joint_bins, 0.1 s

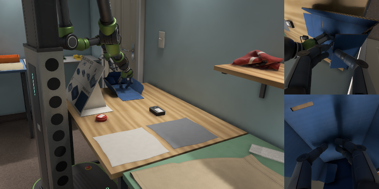R joints -45 27 35 -41 -39 -77, 498 185 23, 4 37 -93, -92 37 11, 17, tips 0 -18 146, 12 17 147, -12 17 146. L joints 17 -2 98 -2 -82 -113, 464 264 140, 10 -56 -82, 20 82 -53, 13, tips 0 16 142, 12 -13 144, -12 -13 144. Torso joints 782. Base. Camera -481 -1243 537, 60 74 -32, 78 -62 3

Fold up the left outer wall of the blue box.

128 128 128 128 128 128 59 128 128 128 128 128 128 128 128 128 128 131 122 128 126 125 2 128 126 127 128 130 128 128 130 128 128 128 128 128
